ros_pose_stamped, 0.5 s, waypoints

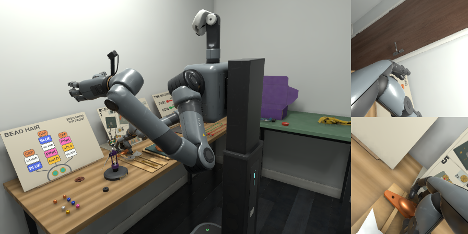R 560 163 810, 2 -1 -100, 100 9 1, 28, tips 17 16 108, 27 77 109, 6 44 75, -13 41 67. L 283 492 1298, 88 -46 9, -47 -82 33, 96, tips 17 13 122, 29 -106 123, 6 -107 125, -18 -107 121. Base. Camera -450 915 1378, 60 -75 -28, -79 -62 -4
right_pose: {position: {x: 0.5597, y: 0.1633, z: 0.8104}, orientation: {x: 0.676, y: 0.737, z: 0.001, w: 0.009}}
right_gripper: {position: 0.0278}
right_thumb: {thumb_x: 0.0171, thumb_y: 0.0159, thumb_z: 0.1078}
right_index: {index_x: 0.0267, index_y: 0.0767, index_z: 0.1093}
right_middle: {middle_x: 0.0056, middle_y: 0.0438, middle_z: 0.0749}
right_ring: {ring_x: -0.0131, ring_y: 0.0406, ring_z: 0.0666}
left_pose: {position: {x: 0.2833, y: 0.4916, z: 1.2982}, orientation: {x: 0.672, y: -0.049, z: 0.678, w: 0.295}}
left_gripper: {position: 0.0960}
left_thumb: {thumb_x: 0.0168, thumb_y: 0.0126, thumb_z: 0.1220}
left_index: {index_x: 0.0291, index_y: -0.1059, index_z: 0.1235}
left_middle: {middle_x: 0.0056, middle_y: -0.1069, middle_z: 0.1246}
left_ring: {ring_x: -0.0180, ring_y: -0.1070, ring_z: 0.1210}
base: {forward: 0.0000, left: 0.0000, turn_left: 0.000}

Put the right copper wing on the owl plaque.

right_pose: {position: {x: 0.5597, y: 0.1635, z: 0.8106}, orientation: {x: 0.676, y: 0.737, z: 0.001, w: 0.010}}
right_gripper: {position: 0.0179}
right_thumb: {thumb_x: 0.0171, thumb_y: 0.0210, thumb_z: 0.1079}
right_index: {index_x: 0.0262, index_y: 0.0684, index_z: 0.1074}
right_middle: {middle_x: 0.0056, middle_y: 0.0440, middle_z: 0.0746}
right_ring: {ring_x: -0.0133, ring_y: 0.0407, ring_z: 0.0661}
left_pose: {position: {x: 0.2832, y: 0.4914, z: 1.2983}, orientation: {x: 0.672, y: -0.050, z: 0.678, w: 0.295}}
base: {forward: 0.0001, left: 0.0000, turn_left: 0.000}
